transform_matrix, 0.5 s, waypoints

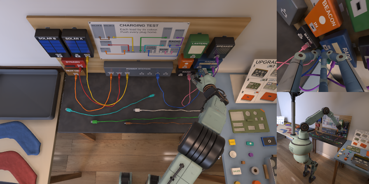R 669 -265 945, 82 8 -56, 36 -84 40, 5, tips 0 -14 146, 3 2 142, -10 9 146. Base. Camera 178 31 1877, 35 2 -94, 9 -100 1
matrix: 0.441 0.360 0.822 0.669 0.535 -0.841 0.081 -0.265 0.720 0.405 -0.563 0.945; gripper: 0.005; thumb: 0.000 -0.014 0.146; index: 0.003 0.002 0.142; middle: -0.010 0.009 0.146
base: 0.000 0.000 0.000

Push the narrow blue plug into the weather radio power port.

matrix: 0.441 0.357 0.823 0.678 0.535 -0.841 0.078 -0.264 0.721 0.406 -0.562 0.943; gripper: 0.000; thumb: 0.000 -0.004 0.141; index: 0.000 0.000 0.139; middle: 0.002 -0.001 0.138
